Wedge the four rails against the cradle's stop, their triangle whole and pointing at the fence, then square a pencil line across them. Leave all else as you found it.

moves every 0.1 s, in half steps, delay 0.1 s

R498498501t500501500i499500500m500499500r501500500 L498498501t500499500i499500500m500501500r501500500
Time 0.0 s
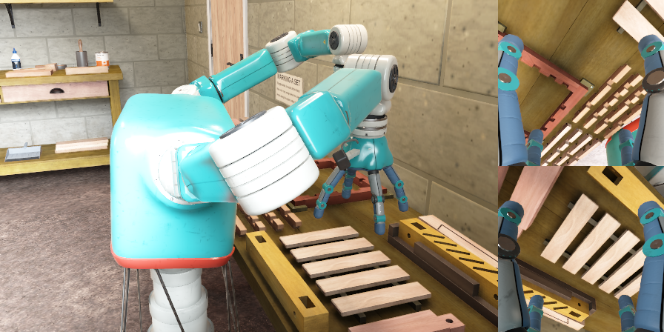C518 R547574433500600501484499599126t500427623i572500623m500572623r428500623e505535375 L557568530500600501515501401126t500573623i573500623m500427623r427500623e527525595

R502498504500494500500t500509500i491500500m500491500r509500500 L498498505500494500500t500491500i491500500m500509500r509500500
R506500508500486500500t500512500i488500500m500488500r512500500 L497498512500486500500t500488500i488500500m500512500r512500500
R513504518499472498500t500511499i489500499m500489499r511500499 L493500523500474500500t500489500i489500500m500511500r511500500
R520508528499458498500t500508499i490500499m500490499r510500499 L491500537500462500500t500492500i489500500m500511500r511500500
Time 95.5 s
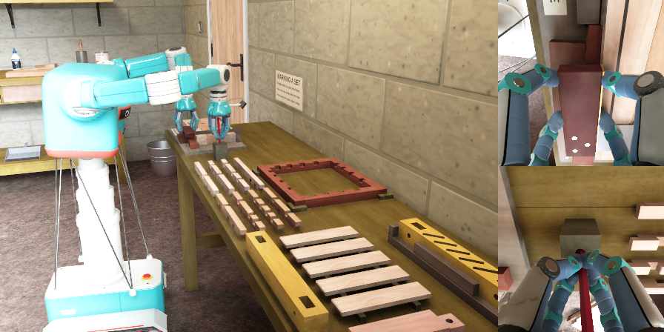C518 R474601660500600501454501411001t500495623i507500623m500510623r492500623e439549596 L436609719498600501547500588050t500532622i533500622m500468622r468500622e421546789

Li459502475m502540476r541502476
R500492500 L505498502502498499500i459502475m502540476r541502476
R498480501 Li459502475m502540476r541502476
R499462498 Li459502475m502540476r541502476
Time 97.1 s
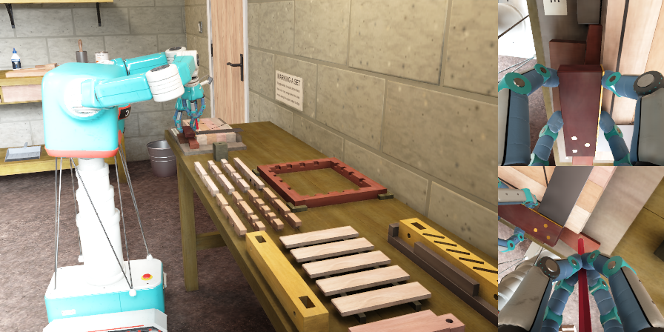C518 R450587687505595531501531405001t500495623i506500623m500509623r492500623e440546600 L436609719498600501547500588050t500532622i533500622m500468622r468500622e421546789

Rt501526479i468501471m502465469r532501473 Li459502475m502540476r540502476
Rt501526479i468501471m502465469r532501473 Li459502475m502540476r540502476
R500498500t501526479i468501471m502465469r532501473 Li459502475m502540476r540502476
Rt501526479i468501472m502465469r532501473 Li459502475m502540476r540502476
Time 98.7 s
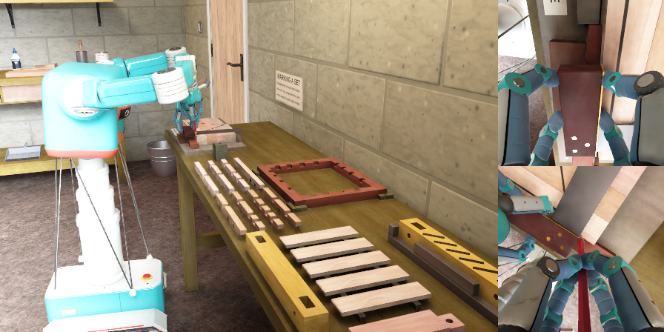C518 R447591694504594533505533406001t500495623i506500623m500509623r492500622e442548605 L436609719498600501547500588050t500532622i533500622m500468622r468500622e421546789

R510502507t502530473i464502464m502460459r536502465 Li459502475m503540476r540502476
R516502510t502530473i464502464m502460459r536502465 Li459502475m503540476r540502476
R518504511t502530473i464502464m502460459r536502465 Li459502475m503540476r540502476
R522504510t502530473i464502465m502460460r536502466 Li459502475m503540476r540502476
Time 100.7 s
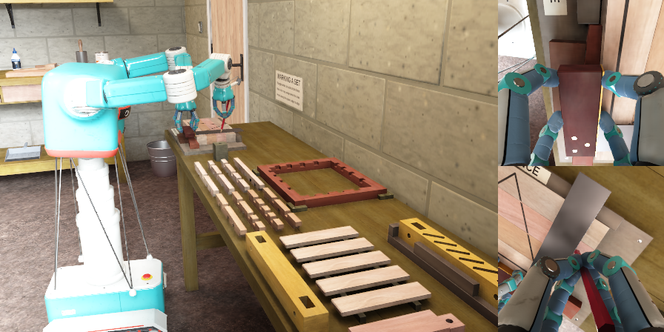C518 R477591705502595533505532406000t500495623i507500624m500509623r492500622e447551621 L436609719498600502547500588050t500532622i533500622m500468622r468500622e421546789

R536502512t502530473i462502461m503460460r535502468 Li459502475m503540477r540502477
R534502511t502530473i462502461m503460460r535502468 Li459502475m503540477r540502477
R529502511t502530473i462502461m503460460r535502469 Li459502475m503540477r540502477
R524502509t502530473i462502461m503460460r535502469 Li459502475m503540477r540502477
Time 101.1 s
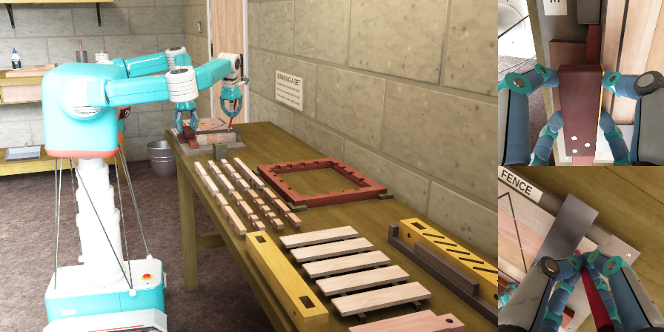C518 R484591707502594533505533406000t500495623i507500624m500509623r492500622e448552627 L436609719498600502547500588050t500532622i533500622m500468622r468500622e421546789

R520502506t502530473i462502461m503460460r535502469 Li459502475m503540477r540502477
R520502506t502530473i462502461m503460460r535502469 Li459502475m503540477r540502477
R520502506t502530473i462502460m503460459r535502469 Li459502475m503540477r540502477
R519502507t502530473i462502460m503460459r535502469 Li459502475m503540477r540502477
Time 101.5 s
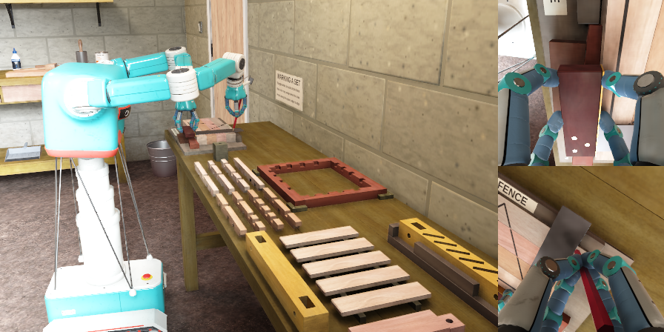C518 R488591709502594533505533406000t500495623i507500624m500509623r492500622e448552631 L436609719498600502547500588050t500532622i533500622m500468622r468500622e421546789

R519502507t502530473i462502460m504460459r535502469 Li459502475m503540477r540502477
R516498506t502530473i464502463m504460459r534502470 Li459502475m503540477r540502477
R512492503t502530473i464502464m504460459r534502470 Li459502475m503540477r540502477
R510484498t502530473i464502463m504460459r534502470 Li459502475m503540477r540502477
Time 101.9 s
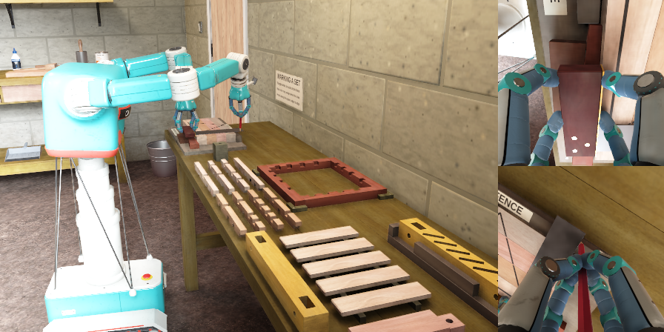C518 R492591710503594533505533406000t500495623i506500623m500509623r493500622e448552634 L436609719498600501547500588050t500532622i533500622m500468622r468500622e421546789

R507474492t503530473i463502462m504460459r534502470 Li459502475m503540477r540502477
R508472483t503530473i463502463m504460459r534503470 Li459502475m503540477r540502477
R507480477t503530473i464502464m504460459r534503470 Li459502475m503540477r540502477
R504488480t503530473i464502464m504460459r534503470 Li459502475m503540477r540502477
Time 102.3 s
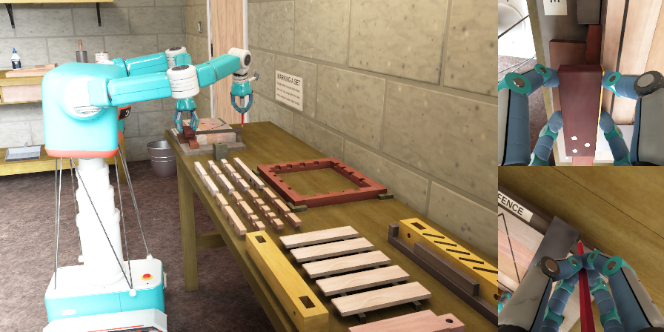C518 R494587707503594533505533406000t500495623i506500623m500509623r493500622e448550634 L436609719498600501547500588050t500532622i533500622m500468622r468500622e421546789

Rt503530473i464502463m504460459r533503470 Li459502475m503540477r540502477
Rt503530473i463502463m504460459r533503471 Li459502475m503540477r540502477
R500498500t503530473i464502463m504460459r533503471 Li459502475m503540477r540502477
Rt503530473i464502464m504460459r533503471 Li459502475m503540477r540503477
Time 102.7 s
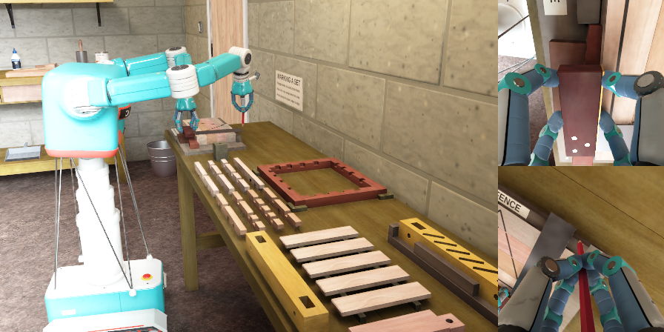C518 R494586706503594533505533406000t500495623i506500623m500509623r493500622e448549633 L436609719498600501547500588050t500532622i533500622m500468622r468500622e421546789

R497498493498502501500t503530473i464502464m504460459r533503471 L502496504i459502475m503540477r540503477
R492498482496506500500t503530473i464502463m504460459r533503471 L499492503i459502475m503540477r540503477
R483496464492512502500t503530473i464502463m504460459r533503471 L496480500i459502475m503540477r540503477
R472494445488518503500t503530473i464503463m504460458r533503471 L495468498i459502475m503540477r540503477
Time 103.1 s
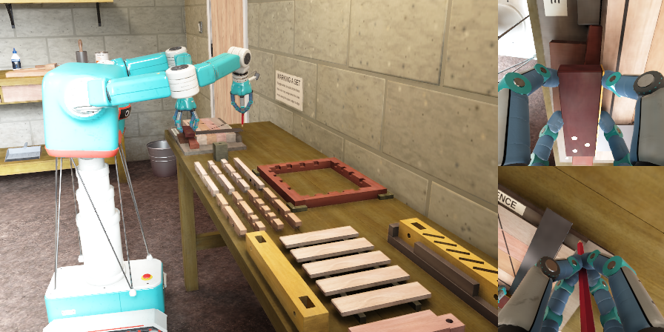C518 R493586703504595531502531405000t500495623i506500623m500509623r493500622e448549631 L435609719498600502547500588050t500532622i533500622m500468622r468500622e421546789

R463494425485524505500t503530473i464503464m504460459r533503472 L495464498i459502475m503540477r540503477
R455494406480530505500t503530473i464503464m504460458r533503471 L495468498i459502475m503540477r540503477
R450492397478534504500t503530473i464503464m504460459r533503472 L496478500i459502475m503540477r540503477
R450492396479536503500t503530473i464503464m504460459r533503472 Li459502475m503540477r540503477
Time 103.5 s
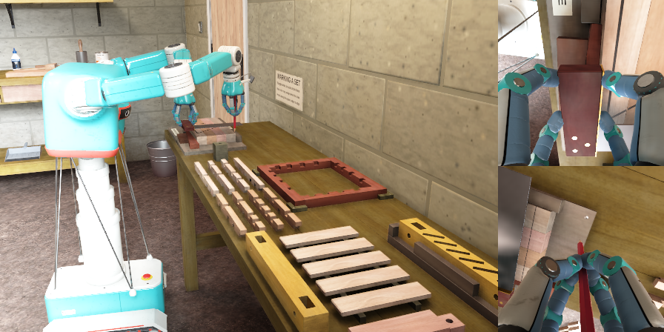C518 R485586685506598517482518403000t500495623i506500623m500509623r493500622e445546617 L435603719498600502546499589050t500532622i533500622m500468622r468500622e420542789

R453492403481534502500t503530473i464503464m504460458r533503472 Li459503475m503540477r540503477
R460494417483528501500t503530473i464503464m504460458r533503472 Li459503475m503539477r540503477
R470494439487520500500t503530473i464503464m504460458r533503472 Li459503475m503539477r540503477
R480494461491514500500t503530473i464503464m504460458r533503472 Li459503475m503539477r540503477
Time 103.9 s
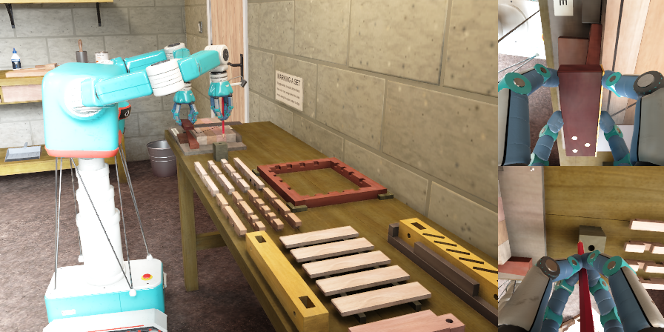C518 R476585665508600502460505409000t500495623i506500623m500509623r492500622e439542601 L435602719498600502546499589050t500532622i533500622m500468622r468500622e420542789

R487496477494508501500t503530473i464503464m504460458r532503472 Li459503475m503539477r540503477
Rt503530473i464503464m504460458r532503472 Li459503475m503539477r540503477
Rt503530473i464503464m504460458r532503472 Li459503475m503539477r540503477
Rt503530473i464503464m504460458r532503473 Li459503475m503539477r540503477
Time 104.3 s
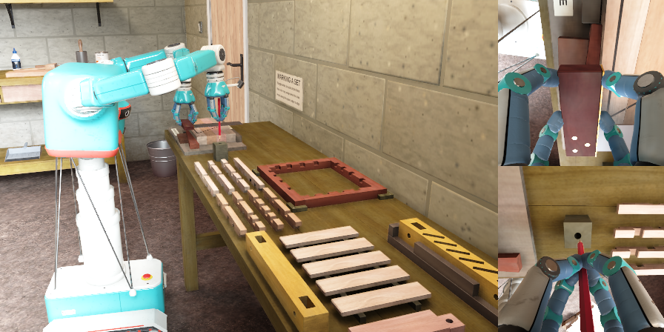C518 R474585660507600498455502411000t500495623i506500623m500509623r492500622e437541597 L435602719498600502546499589050t500532622i533500622m500468622r468500622e420542789

Rt503530473i464503464m504460458r532503473 Li459503475m503539477r540503477
Rt503530473i464503464m504460458r532503473 Li459503475m503539477r540503477
Rt503530473i464503464m505460458r532504473 Li459503475m503539477r540503477
Rt503530473i464503464m505460458r532504473 Li459503475m503539477r540503477
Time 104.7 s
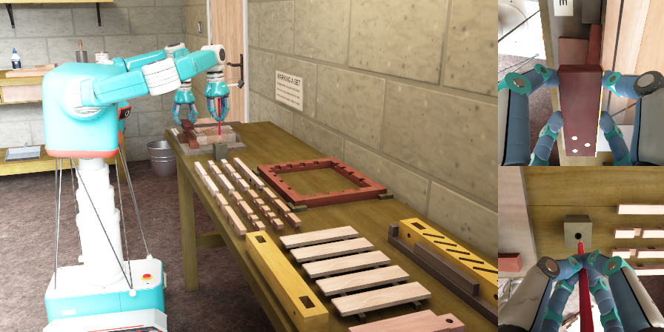C518 R474585661507600498455502411000t500495623i506500623m500509623r492500622e437541597 L435602719498600502546499589050t500532622i533500622m500468622r468500622e420542789

Rt503530473i464503464m505460458r532504473 Li459503475m503539477r540503477
Rt503530473i464503464m505460458r532504473 Li459503475m503539477r540503477
Rt503530473i464503464m505460458r532504473 Li459503475m503539477r540503477
Rt503530473i464503465m505460458r532504474 Li459503475m503539477r540503477
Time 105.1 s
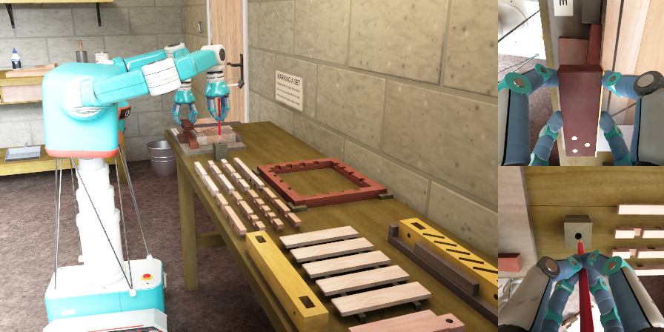C518 R474585661507600498455502411000t500495623i506500623m500509623r492500622e437541598 L435602719498600502546499589050t500532622i533500622m500468622r468500622e420542789

Rt503530473i464503465m505460458r532504474 Li459503475m503539477r540503477
R496504502t503530473i464503464m505460458r532504474 Li459503475m503539477r540503477
R496512502t503530473i464503464m505460458r532504474 Li459503475m503539477r540503477
R497518499501500502500t503530473i464503465m505460458r532504474 Li459503475m503539477r540503477
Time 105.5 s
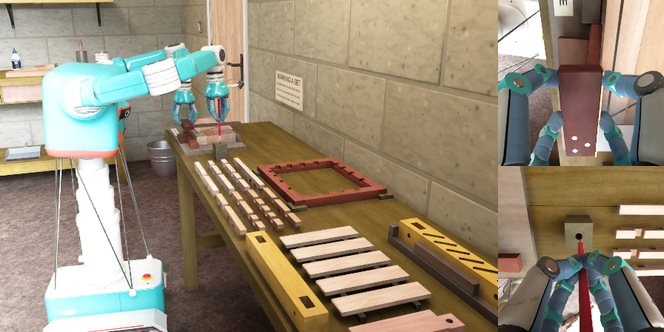C518 R474586661507600498455502411000t500495623i506500623m500509623r492500622e437541598 L435602719498600502546499589050t500532622i533500622m500468622r468500622e420542789

R497522499t503530473i464503465m505460458r532504474 Li459503475m503539477r540503477
R497524499t503530473i464503465m505460458r532504474 Li459503475m503539477r540503477
R496528502t503530473i464503464m505460458r532504474 Li459503475m503539477r540503477
R496536502t503530473i464503464m505460458r531504474 Li459503475m503539477r540503477
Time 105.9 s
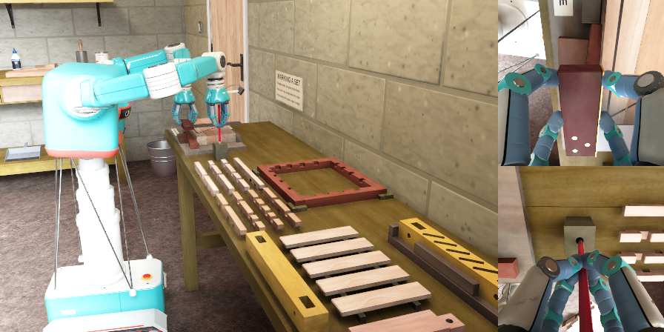C518 R474590661506600499455502411000t500495623i506500623m500509623r492500623e438543597 L435602719498600502546499589050t500532622i533500622m500468622r468500622e420542789

R497542499t503530473i464503465m505460458r531504474 Li459503475m503539477r540503477
R497536499t504530473i464503465m505460458r531504474 Li459503475m503539477r540503477
R497526499t504530473i464503465m505460458r531504474 Li459503475m504539477r540503477
R498510501t504530473i464504465m505460458r531504474 Li459503475m504539477r540503477
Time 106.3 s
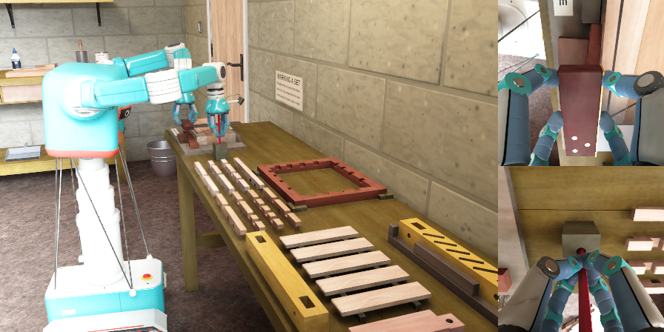C518 R474600661507600499455502411000t500495623i506500623m500509623r492500622e438548596 L435602719498600502546499589050t500532622i533500622m500468622r468500622e420542789

Rt504530473i464504465m505460458r531504474 Li459503475m504539477r540503477
Rt504530473i464504465m505460457r531504474 Li459503475m504539477r540503477
Rt504529473i464504465m505460457r531504474 Li459503475m504539477r540503477
R497498499t502524481i471502476m503465469r525502482 L500496500i459503475m504539477r540503477
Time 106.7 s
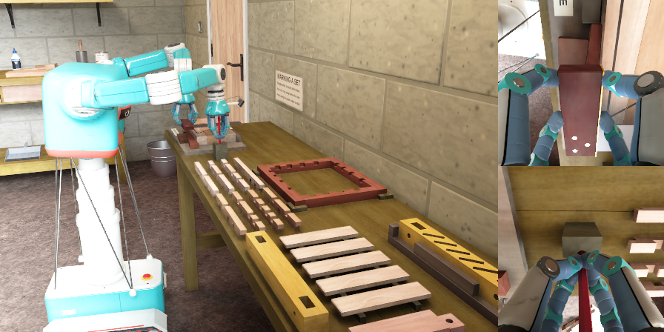C518 R474601661507600499455502411000t500495623i506500623m500509623r492500622e439548597 L435602719498600502546499589050t500532622i533500622m500468622r468500622e420542789

Rt501509495i489501493m502486492r509501495 L508496507i459503475m504539477r540503477
Rt500499500i501500500m500501500r499500500 L518494516499496498500i459503475m504539477r540503477
R500498500t500498500i502500500m500502500r498500500 L534492531499492498500i459503475m504539477r539503477
Rt500497499i502500499m500502499r497500499 L548492542500488500500i459503475m504539477r539503477
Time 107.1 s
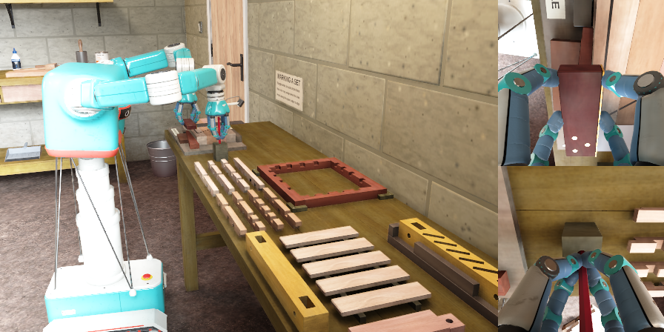C518 R474601661507600499455502411004t500493624i509500624m500511624r491500623e439548596 L438602721498600502545500589050t500532622i533500622m500468622r468500622e419542790

R498500501t500497499i503500499m500503499r497500499 L563492555500484500500i459503475m504539477r539503477
R497498499t500488500i511500500m500512500r488500500 L576490564500482500500i459503475m504539477r539503477
R497488499t500481500i518500500m500518500r481500500 L580490569499482498500i459503475m504539477r539503477
R497474499m500514500r486500501 L579490567499482498500i459503475m504539477r539503477
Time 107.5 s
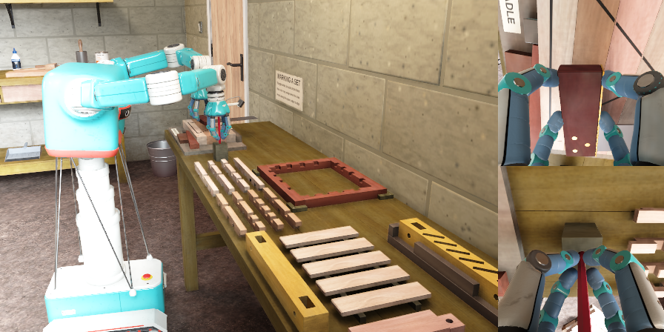C518 R474601661506600499455502411019t500485623i515500623m500518623r484500622e439549596 L453601734497600501534500594050t500532622i533500622m500468622r468500622e418543796

R500456500m500507500 L569490559499484498500i459503475m504539478r539503477
R500442500 L552492546499488498500i459503475m504539478r539503477
R497426499 L537494532499492498500i459503475m504539477r539503477
R497418499 L523494520500494500500i459503475m504539477r539503477
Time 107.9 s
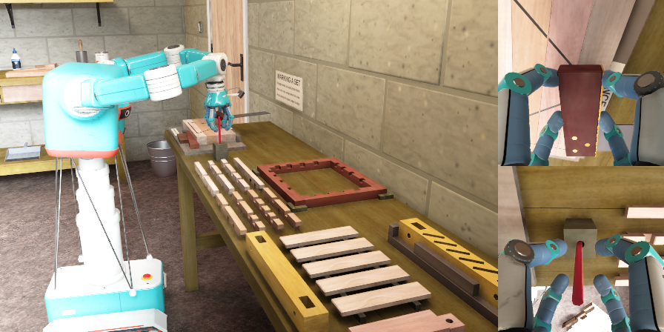C518 R474591661507600499455502411042t500473623i527500623m500528623r473500623e438545597 L467600746497600500523501597050t500532622i533500622m500468622r468500622e417545798

R500424500 L510494508i459503475m504539478r539503477
R500436500 L501496502501500497500i459503475m504539478r539503477
R498454501 L497496499i459503475m504539478r539503477
R497470499 Li459503475m504539478r539503477
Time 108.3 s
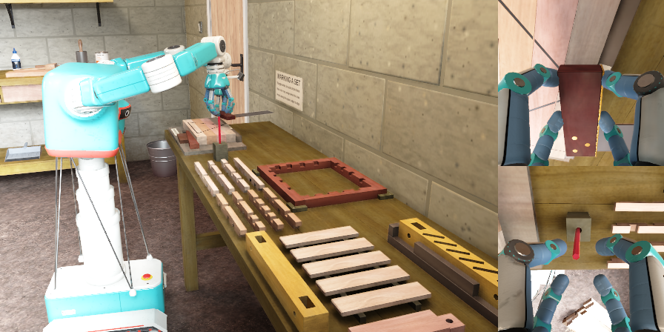C518 R474576661507600499455502411042t500472623i528500623m500528623r473500623e437539599 L469600748497600500522500598050t500532622i533500622m500468622r468500622e417545797

R497484499 Li459503475m504539478r539503477
Lt500472487i459503475m504539478r539503477
Li459503475m504539478r539503477
Li459503475m504539478r539503478
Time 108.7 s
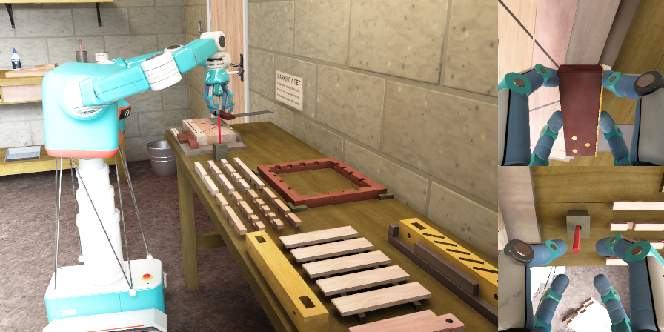C518 R474574661506600499455502410042t500472623i528500623m500528623r473500623e437537599 L469600748497600500522500598050t500532622i533500622m500468622r468500622e417545797

Li459503475m504539478r539503478 B500501499
L499496498i459503475m504539478r539503478 B502501493
Li459503475m504539478r539503478 B504501480
R499498498 Li459503475m504539478r539503478 B507500463
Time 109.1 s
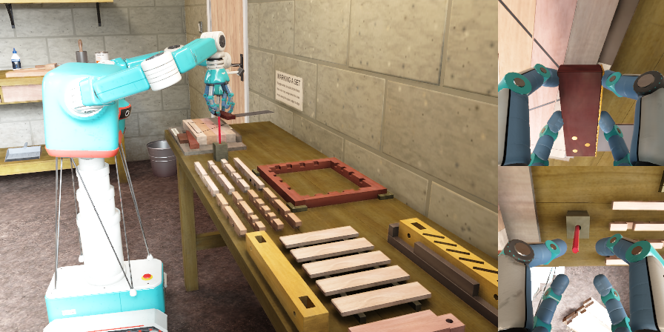C518 R474574660507600499455502411042t500472623i528500623m500528623r473500623e437537599 L470600747497600500522500597050t500532622i533500622m500468622r468500622e418545797

R497496495 L497494495i459503475m504539478r539503478 B510499449
Li459503475m504539478r539503478 B512497440
Li459503475m504539478r539503478 B514495433
R498498496 Li459503475m504539478r539503478 B516492431
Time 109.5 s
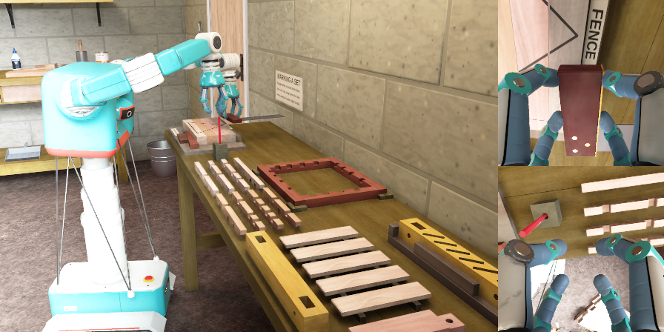C518 R471574642506600497441502419042t500472623i528500623m500528623r473500623e426537589 L480599728497600501538500593050t500532622i533500622m500468622r468500622e435545788

Li459503475m504539478r539503478 B516489435
Li459503475m504539478r539503478 B516486445
Li459503475m504539478r539503478 B515483457
Li459503475m504539478r539503478 B514481466
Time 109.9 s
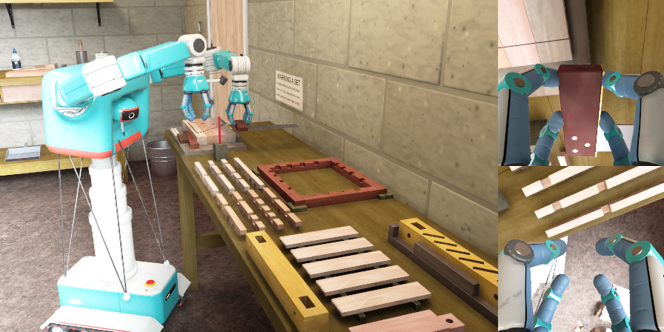C518 R460574615506600496423502436042t500472623i528500623m500528623r473500623e403537575 L491599697498600502559500580050t500532622i533500622m500468622r468500622e461545766

Li459503475m504539478r539503478 B512479475
R501498502 Li459503475m504539478r539503478 B510477486
Li459503475m504539478r539503478 B508476497
Li459503475m504539478r539503478
